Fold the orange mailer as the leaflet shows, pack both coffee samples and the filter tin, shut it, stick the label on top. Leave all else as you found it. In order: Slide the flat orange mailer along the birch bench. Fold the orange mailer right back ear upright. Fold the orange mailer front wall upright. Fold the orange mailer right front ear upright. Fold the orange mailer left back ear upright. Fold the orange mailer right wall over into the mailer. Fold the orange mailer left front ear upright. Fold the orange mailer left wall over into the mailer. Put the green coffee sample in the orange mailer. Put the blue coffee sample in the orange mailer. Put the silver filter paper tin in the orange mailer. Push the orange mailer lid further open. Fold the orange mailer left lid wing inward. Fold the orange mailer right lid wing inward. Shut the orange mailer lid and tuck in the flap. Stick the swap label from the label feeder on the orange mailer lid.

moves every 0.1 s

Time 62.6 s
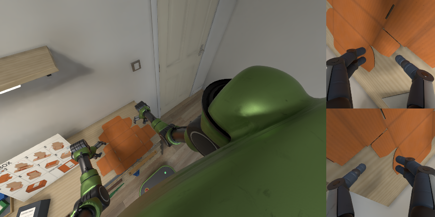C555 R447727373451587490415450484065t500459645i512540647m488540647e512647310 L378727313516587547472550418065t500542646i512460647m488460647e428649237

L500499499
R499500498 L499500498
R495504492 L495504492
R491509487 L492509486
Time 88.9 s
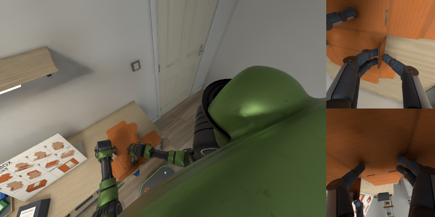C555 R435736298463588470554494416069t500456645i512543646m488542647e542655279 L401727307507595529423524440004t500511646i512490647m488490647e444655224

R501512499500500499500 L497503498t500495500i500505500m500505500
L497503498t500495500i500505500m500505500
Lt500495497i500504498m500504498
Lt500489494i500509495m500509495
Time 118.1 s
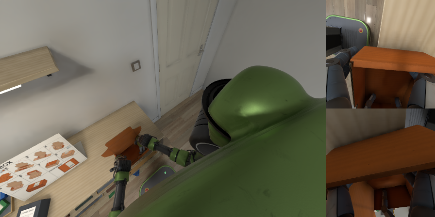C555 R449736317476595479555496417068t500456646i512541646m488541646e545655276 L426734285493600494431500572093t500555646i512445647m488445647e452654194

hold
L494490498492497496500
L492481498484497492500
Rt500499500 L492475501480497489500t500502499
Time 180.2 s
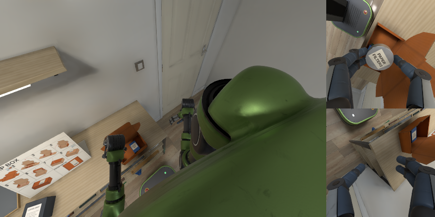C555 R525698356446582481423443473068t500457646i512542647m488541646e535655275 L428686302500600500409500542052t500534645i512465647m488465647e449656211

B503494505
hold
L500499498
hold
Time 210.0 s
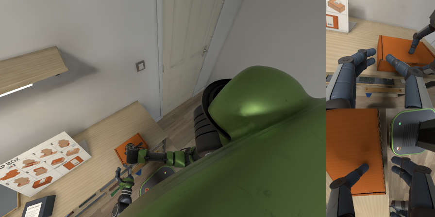C555 R447721302500600500562500422049t500465645i512532647m488531646e543655280 L429715277447533578580491559022t500520645i512481647m488481646e472641165

hold
R500494500t500505500i500496500m500496500 L490500506500500507500t500503500i500497500m500497500
R501487500499502500500i500495500m500495500 L479501511501500515500
R505484502494509501500t500505500i500495500 L470501515501500521500i500497500
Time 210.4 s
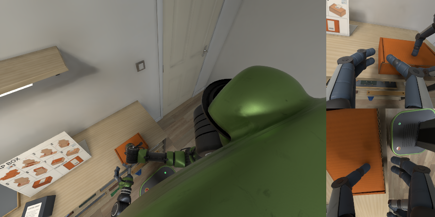C555 R447719302500600500562500422042t500469645i512529647m488529646e543655280 L426715279445529578581497559025t500522645i512480647m488479646e474642169

R511486503488518501500t500504500i500495500m500495500 L468501516500501522500
R517491505482527501500t500504500i500495500m500495500 L467500515499501522500
R520495505479534501500t500504500i500495500m500495500 L466500514498502522500
R523498505477539500500t500504500i500495500m500495500 L465500513497502522500
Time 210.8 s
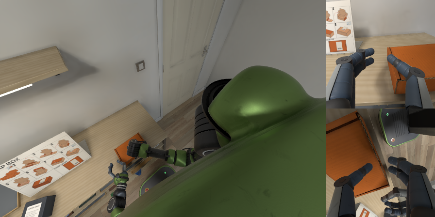C555 R452716303495598481537484408032t500474645i512523647m488523646e545655279 L414715284440513579580519558028t500523645i512478647m488478646e476647181

R525500505476542499500t500504500i500495500m500495500 L464500511496503522500
R527503506476544498500t500504500i500495500m500495500 L464500509495504522500
R528507507476546497500t500504500i500495500m500495500 L464501507495504521500
R528512507477548495500t500504500i500495500m500495500 L464501505494505521500
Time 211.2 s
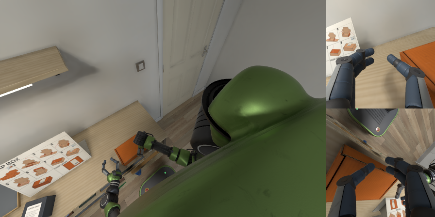C555 R461716304480589459486456411022t500479645i512518647m488518646e548655275 L401715288442500581573543552028t500523645i512478647m488478646e473651194

R528515508477549494500t500504500i500495500m500495500 L465500502494505520500
R529518508477550493500t500504500i500495500m500495500 L465500497493505520500
R528519509478551492500t500504500i500495500m500495500 L467500493493505520500
R528520509478551491500t500504500i500495500m500495500 L468500487492504519500
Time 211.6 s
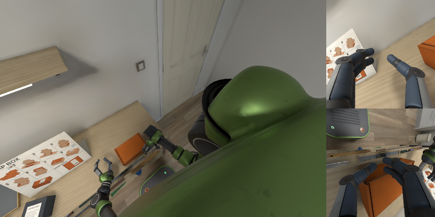C555 R470722307458578454437438452011t500484645i512512647m488512647e549654270 L389715288448493585563565544028t500523645i512478647m488478646e467654203

R527520510479551490500t500504500i500495500m500495500 L470500482492504518500
R527521510479551489500t500504500i500495500m500495500 L471499478491504518500
R526522511479551488500t500504500i500495500m500495500 L471498476491504518500
R526522511478551487500t500504500 L472499473491505517500
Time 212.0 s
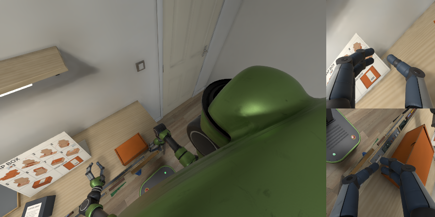C555 R479730311442574466419444517001t500488645i512506647m488506647e546654266 L378715281455490589548581533028t500523645i512478647m488478646e462655208

R526522512478551487500t500504501 L473499471490506517500
R525522512478550486500t500504501 L474499469490507517500
R525522512478549486500t500501500i500499500 L474498467489508517500
R525522511478547486500t500507497i500494498m500494498 L474497465489509516500
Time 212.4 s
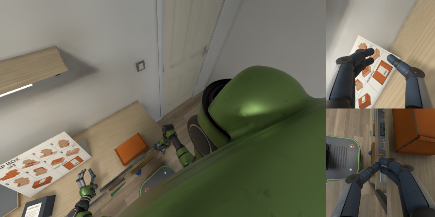C555 R488738316438577484442469575000t500492646i512504647m488504647e542654265 L368714270465493593531593519028t500523645i512478647m488478646e455655210

R526521511477547487500t500514493i500489495m500489495 L475497463488511515500
R526519510476546487500t500523486i500482490m500481490 L476496461487513514500
R527518509476545487500t500514492i500489494m500489494 L477496459486514513500
R527517507475544488500t500507496i500494497m500494497 L477496457486515512500
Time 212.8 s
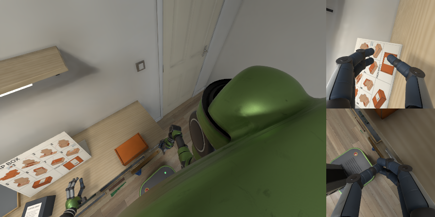C555 R498745320445583494492501600000t500497643i512501645m488501645e538655268 L360714257480503598515599500028t500523645i512478647m488478646e445655210

R527516505475544489500t500502499i500498499m500498499 L478495455486517511500
R526513503474544490500t500498500i500501500m500501500 L480493453485518509500
R526511500473543491500t500498500i500501500m500501500 L481492451485518507500
R525507497472541493500t500499500 L483491450485518505500
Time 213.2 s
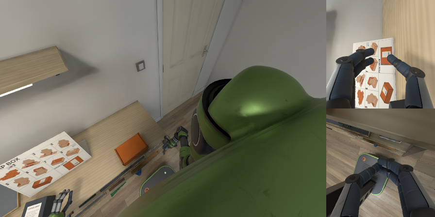C555 R507750322453588494546530584000t500494644i512502646m488502646e535655271 L353712240500519598501598481028t500523645i512478647m488478646e431653206

R525503493471539495500 L484490449485518504500
R523498488471536497500 L485489450485518503500
R520494485473533499500 L487488453486517501500
R513495488481522500500 L492491467490512500500
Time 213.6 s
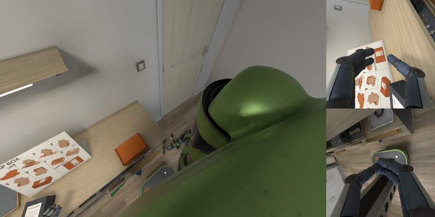C555 R515750318452586485577550539000t500494644i512503646m488503646e533655272 L347709222520537591491593464028t500523645i512478647m488478646e418649201

hold
Rt500501500
R502500500500500500500
hold
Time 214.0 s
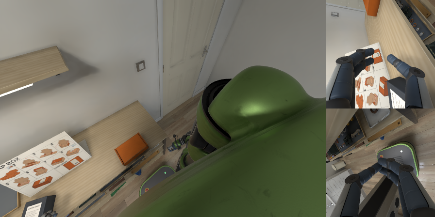C555 R517750316450585482580553528000t500494644i512503646m488503646e532655272 L346708218525541588490591461028t500523645i512478647m488478646e415648200

Ri500499500m500499500
hold
Rt500501500
R501500500
R502500501 L502499500
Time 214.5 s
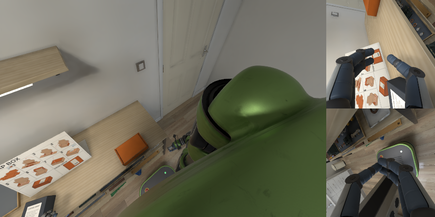C555 R517750316450585482580553528000t500494644i512503646m488503646e532655272 L346708218525541588490591461028t500523645i512478647m488478646e415648200

hold
hold
hold
B500501500
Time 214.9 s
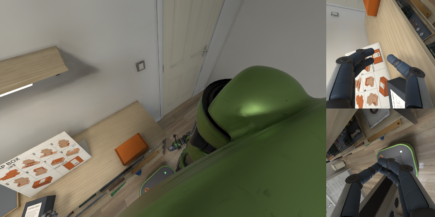C555 R517750317450585482580553528000t500494644i512503646m488503646e532655272 L346708218524541588490591461028t500523645i512478647m488478646e415648200

B500507500
L501499499 B500517499
B500529498
B500539498
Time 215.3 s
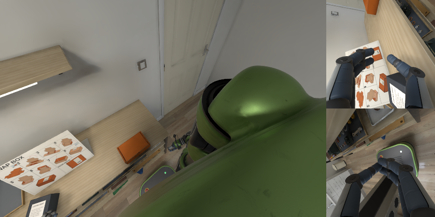C555 R516750316450584482580554528000t500494644i512503646m488503646e532655272 L345708217524541588489591460028t500523645i512478647m488478646e414648200

B501548498
R498499497 B501554498
B501556497
B500556497
